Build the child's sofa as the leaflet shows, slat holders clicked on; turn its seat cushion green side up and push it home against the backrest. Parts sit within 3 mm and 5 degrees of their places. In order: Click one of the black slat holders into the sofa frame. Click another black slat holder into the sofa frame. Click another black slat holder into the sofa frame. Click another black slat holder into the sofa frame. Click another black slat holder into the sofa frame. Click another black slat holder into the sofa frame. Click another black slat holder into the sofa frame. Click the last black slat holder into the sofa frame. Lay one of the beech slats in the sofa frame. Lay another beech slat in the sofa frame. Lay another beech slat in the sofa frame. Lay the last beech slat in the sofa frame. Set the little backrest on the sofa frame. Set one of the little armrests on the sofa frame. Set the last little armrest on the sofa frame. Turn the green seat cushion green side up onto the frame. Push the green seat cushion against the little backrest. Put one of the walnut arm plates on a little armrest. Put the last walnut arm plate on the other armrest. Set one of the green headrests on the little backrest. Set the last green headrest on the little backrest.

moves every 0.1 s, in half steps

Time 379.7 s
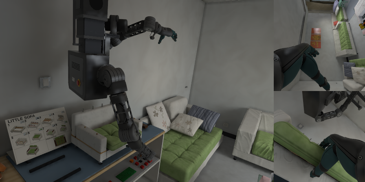C514 R497679563429537560470407522089t515496624i521599626m504599625r487600622e501622484 L555488590523555580404527510096t515512623i521394624m504394625r487393622e457491612

R540496473489504507500t500492498i500507498m500507500r500507500e519490485
R534498474487506511500t501494499e513492481
R530498478481510517500e505494478
R525498482476512522500i500501500e498496474
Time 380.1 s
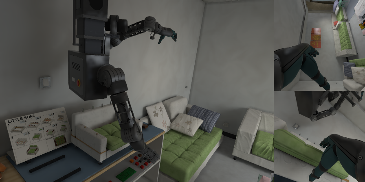C514 R504678558429537560478408532096t515488623i521606624m504606625r487607622e503620481 L555488590523555580404527510096t515512623i521394624m504394625r487393622e457491612

R521500481474514524500
R521500481474514524500
R517500485474514524500
R515500487472514524500
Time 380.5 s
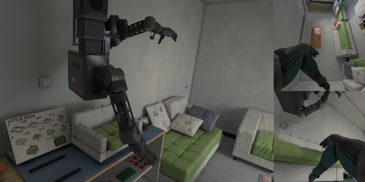C514 R509678554428536560498413550096t515488623i521606624m504606625r487607622e502620474 L555488590523555580404527510096t515512623i521394624m504394625r487393622e457491612

R509500493472514524500
R506500494474514524500e472498464
R502500498474514524500
R500500500474514524500
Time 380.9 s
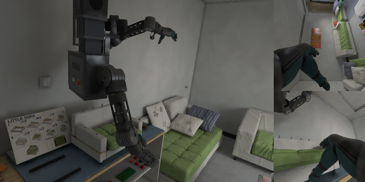C514 R510678553428535560517426565096t515488623i521606624m504606625r487607622e497619467 L555488590523555580404527510096t515512623i521394624m504394625r487393622e457491612

R500500500472514522500e472492466
R500500498472514522500
R498500502474514524500
R500500500474516524500
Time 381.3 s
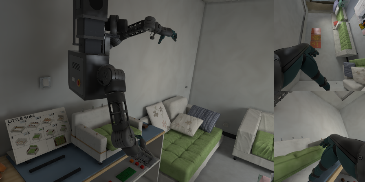C514 R510678553428535560534443575096t515488623i521606624m504606625r487607622e493617461 L555488589523555580404527510096t515512623i521394624m504394625r487393622e457491612

R500500500472516524500
R496502500472514524500
R496502504474514524500
R496502504474514522500
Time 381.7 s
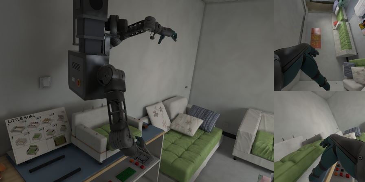C514 R509678554428534561550465579096t515488623i521606624m504606625r487607622e491614454 L555488590523555580404527510096t515512623i521394624m504394625r487393622e457491612

R496502504472514522500
R494502504472514522500
R494502506477512520500
R494502504481510519500
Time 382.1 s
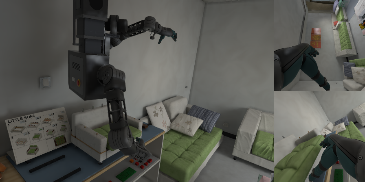C514 R508678555429534561561488578096t515488623i521606624m504606625r487607622e491611448 L555488590523555580404527510096t515512623i521394624m504394625r487393622e457491612

R498502502487508513500
R500500500491506507500
R498500502496502504500
hold
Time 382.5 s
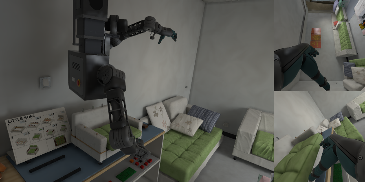C514 R508679555429534562565498576096t515488623i521606624m504606625r487607622e492609446 L555488590523555580404527510096t515512623i521394624m504394625r487393622e457491612

R500500500
hold
hold
hold
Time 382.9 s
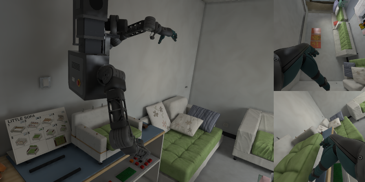C514 R508679555429534561565498576096t515488623i521606624m504606625r487607622e492609446 L555488590523555580404527510096t515512623i521394624m504394625r487393622e457491612

R496498506498500500500
R489498513498498500500
R481496521498498500500
R474498524
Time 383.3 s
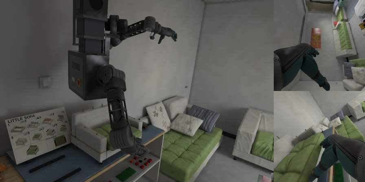C514 R505678558428535560564499577096t515488623i521606624m504606625r487607622e492609447 L555488590523555580404527510096t515512623i521394624m504394625r487393622e457491612

R466498528
R460500529
R462500530i500499500
R470500522
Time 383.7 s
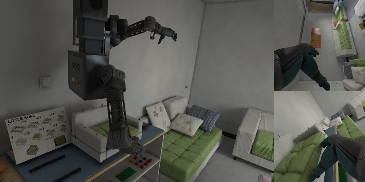C514 R499678563428535561564499577096t515487623i521606624m504606625r487607622e490611448 L555488589523555580404527510096t515512623i521394624m504394625r487393622e457491612

R483500511
hold
R498500500
R502500496i501498501
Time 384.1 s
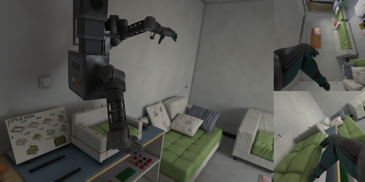C514 R498678563428535560564499577096t515487623i521607624m504606625r487607622e489611448 L555488590523555580404527510096t515512623i521394624m504394625r487393622e457491612

R504500496
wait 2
Ri500501500
hold
R498500502
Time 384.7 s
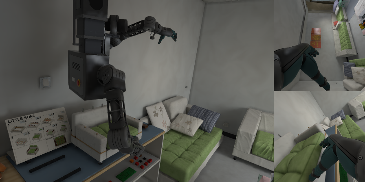C514 R498678563428535560564499577096t515488623i522606624m504606625r487607622e489611448 L555488590523555580404527510096t515512623i521394624m504394625r487393622e457491612

R496500504500498500500
R489500507
R485500513
R477500516e504504506
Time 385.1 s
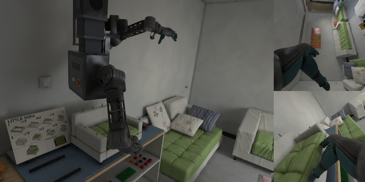C514 R497678564428535560564499577096t515488623i521606624m504606625r487607622e489612449 L555488589523555580404527510096t515512623i521394624m504394625r487393622e457491612

R473500520e504504506
R477500516i500499500e500504506
R481500515e496506506
R487500511e498504504
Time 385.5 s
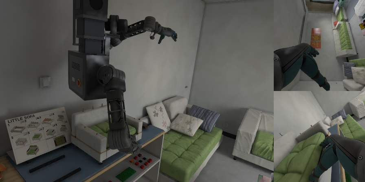C514 R493678567428535560564499577096t515487623i521604625m504606625r487607622e489612450 L555488590523555580404527509096t515512623i521394624m504394625r487393622e457491612

Rt500501500e500502502
R496502502i500502499
R498502498
R500502498i501503499
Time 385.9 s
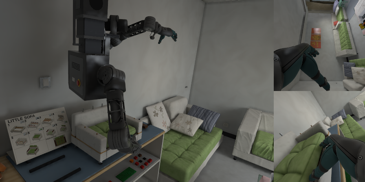C514 R493678567428535560564499577096t515487623i521604625m504606625r487607622e489613450 L555488589523555580404527510096t515512623i521394624m504394625r487393622e457491612

R500500498i501504499
hold
hold
hold
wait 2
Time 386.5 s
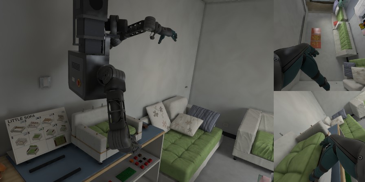C514 R493678567428535560564499577096t515488623i521607624m504606625r487607622e489612450 L555488590523555580404527510096t515512623i521394624m504394625r487393622e457491612

Rt500499500i500499500
hold
hold
hold
R506498496500498498500t500504501i500495501m500496500r500497500
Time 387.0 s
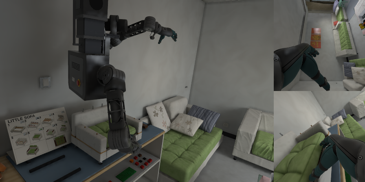C514 R493678567428535560564499577096t515487623i521606624m504606625r487607622e489612450 L555488590523555580404527510096t515512623i521394624m504394625r487393622e457491612

R513492493500498496500t500512502i500482502m500487501r500488500
R521484489499498490500t500513501m500487500
R525476490499498482500t500514500i500486500m500488500r500489500
R529466492500498472500t500511500i500496500m500488500r500489500
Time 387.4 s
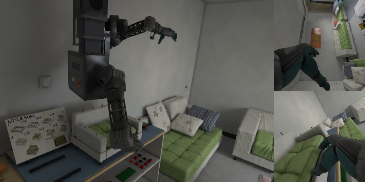C514 R498675565430541558562494578072t515503624i521587625m504591625r487593622e492610447 L555488590523555580404527510096t515512623i521394624m504394625r487393622e457491612

R528460496500496466500t500505500i500495500m500495500r500490500
R526458498501496462500t500505500m500495500r500496500
R526458500501494462500t500505500i500497500m500501500r500497500
R526456504499492462500t500514500i500494500m500497500
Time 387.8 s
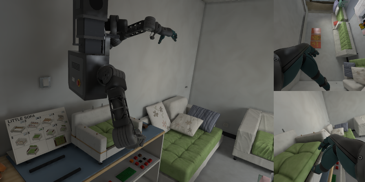C514 R503667564442558556555478580060t515510624i521584625m504586625r487586622e496605442 L555488589523555580404527510096t515512623i521394624m504394625r487393622e457491612

R527454510496490464500t500504500i500497500m500498500
R529454516494484466500t500498500i500501500
R529456522492480467500
R532456524488478469500
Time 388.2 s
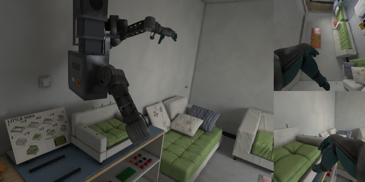C514 R509658568452574547540470587058t515511624i521583625m504584625r487585622e511596442 L555488590523555580404527510096t515512623i521394624m504394625r487393622e457491612

R532456526486476471500e596444530
R534454526486476471500
R530456528486474473500
R532456526484476473500
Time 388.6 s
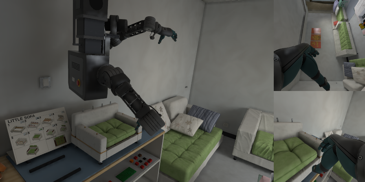C514 R516650572461586532518473595059t515510624i521584625m504584625r487585622e526587448 L555488589523555580404527510096t515512623i521394624m504394625r487393622e457491612

R534456528484476471500
R532456528486476471500
R530456528486474471500
R530456526486474471500
